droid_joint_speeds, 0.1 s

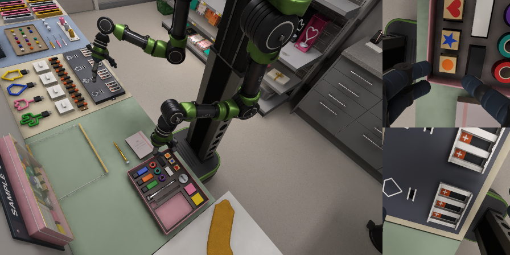R joints 32 -6 117 34 -90 124, 422 -360 958, 0 0 -100, -87 -50 0, 126, tips 0 -75 146, 12 74 147, -12 74 147. L joints -11 -19 124 -12 -79 -166, 353 194 927, -21 7 -98, 98 9 -20, 32, tips 0 25 146, 12 -24 147, -12 -24 147. Torso joints 730. Base. Camera 612 554 1730, -43 -41 -80, -83 54 16

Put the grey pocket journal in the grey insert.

[0.00, 0.00, 0.00, 0.00, 0.00, 0.00, 0.00, 0.000, 0.000, 0.000, 0.000, 0.000, 0.000, 0.000, 0.000, 0.000, -0.52, 0.22, -0.20, -0.34, 0.17, 0.71, 0.43, 0.000, 0.081, 0.001, 0.000, -0.086, 0.001, 0.000, -0.086, 0.000, 0.000, 0.000, 0.000, 0.00]
